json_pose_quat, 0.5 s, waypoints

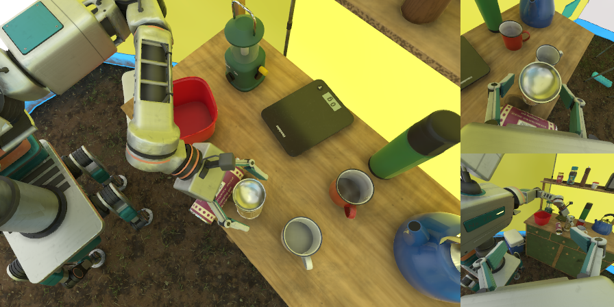R 467 -99 383, -37 88 -29, 84 45 29, 144. L 566 562 128, 61 30 -74, 45 -89 0, 108. Camera 637 492 741, -29 17 -94, 66 75 -7
{"right": {"position": [0.467, -0.099, 0.383], "rotation": [0.440, -0.334, -0.730, -0.402], "gripper": 0.144}, "left": {"position": [0.566, 0.562, 0.128], "rotation": [0.083, -0.907, -0.214, -0.355], "gripper": 0.108}}

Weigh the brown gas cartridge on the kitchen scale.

{"left": {"position": [0.566, 0.562, 0.129], "rotation": [0.083, -0.906, -0.214, -0.355], "gripper": 0.067}}
